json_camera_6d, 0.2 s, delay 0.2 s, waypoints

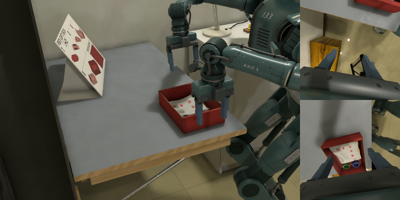R 134 -137 1365, 14 94 30, 94 -22 27, 93. L 182 51 1025, 6 87 49, 94 -22 27, 69. Base. Camera 1488, -7 -87 -49
{"right": {"position": [0.134, -0.137, 1.365], "rotation": [-0.321, -0.246, 0.915, 0.937, -0.221, 0.269], "gripper": 0.093}, "left": {"position": [0.182, 0.051, 1.025], "rotation": [-0.345, -0.442, 0.828, 0.936, -0.220, 0.273], "gripper": 0.069}, "base": [0.000, 0.000, 0.000]}

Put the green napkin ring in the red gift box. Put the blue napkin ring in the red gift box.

{"right": {"position": [0.119, -0.162, 1.397], "rotation": [-0.319, -0.235, 0.918, 0.937, -0.220, 0.270], "gripper": 0.101}, "left": {"position": [0.182, 0.051, 1.024], "rotation": [-0.345, -0.441, 0.828, 0.937, -0.220, 0.273], "gripper": 0.069}, "base": [0.001, 0.000, 0.000]}
